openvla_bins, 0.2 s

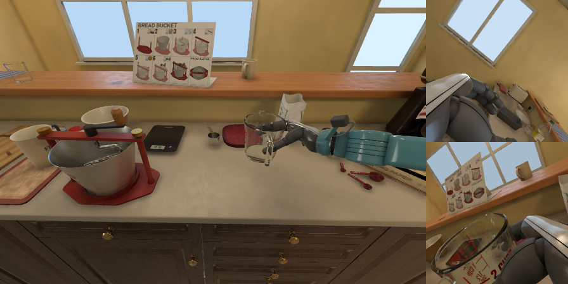R 146 -10 488, -92 25 28, 9 -57 82, 94, tips 14 -8 124, 20 103 125, 3 99 126. L -590 7 121, -44 -38 81, 89 -26 36, 50, tips 15 -14 124, 24 -79 125, 6 -79 125. Base. Head -27 35. Camera 454, 0 -82 -57

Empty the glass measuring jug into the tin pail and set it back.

154 129 140 128 130 130 210 128 128 128 128 128 128 128 128 128 128 128 128 128 128 128 133 128 128 128 128 128 128 128 128 128 128 128 128 128 128
